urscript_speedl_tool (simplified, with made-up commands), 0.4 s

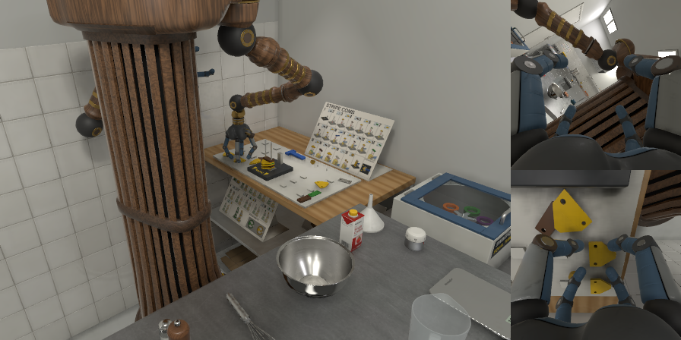R -98 813 1842, 0 100 1, -99 0 11, 67, tips 0 -43 178, 43 0 179, 0 43 179, -43 0 179. L -259 327 1670, 66 -30 -69, 3 -90 43, 138, tips 0 79 179, 78 0 179, 0 -79 179, -78 0 179. Base. Camera 1714, -1 44 90, 100 2 0

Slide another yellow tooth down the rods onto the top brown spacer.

right: speedl(in_tool([0.000, 0.000, 0.014, 0.00, 0.00, 0.00]), a=5)
right: rq_move(168)
right: set_thumb([0.000, 0.000, 0.000])
right: set_index([0.000, 0.000, 0.000])
right: set_middle([0.000, 0.000, 0.000])
right: set_ring([0.000, 0.000, 0.000])
left: speedl(in_tool([0.000, 0.000, 0.000, 0.00, 0.00, 0.00]), a=5)
left: rq_move(75)
left: set_thumb([0.000, 0.000, 0.000])
left: set_index([0.000, 0.000, 0.000])
left: set_middle([0.000, 0.000, 0.000])
left: set_ring([0.000, 0.000, 0.000])
set_base([0.000, 0.000, 0.000])
